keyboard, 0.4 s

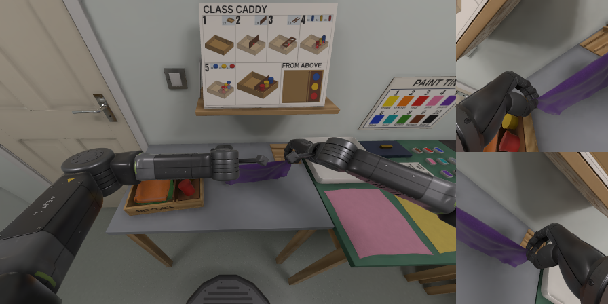R 242 457 425, -4 98 20, -12 -20 97, 0, tips 16 42 122, 23 56 124, 6 55 124, -10 43 56, -22 41 51. L -2 458 398, 0 98 21, 9 21 -97, 0, tips 17 -42 123, 24 -55 125, 6 -54 124, -10 -43 56, -22 -42 51. Base. Head 0 42. Camera 611, 0 70 72, 100 0 0

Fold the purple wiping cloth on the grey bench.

R> d2 f12 s8 L> f11 s6
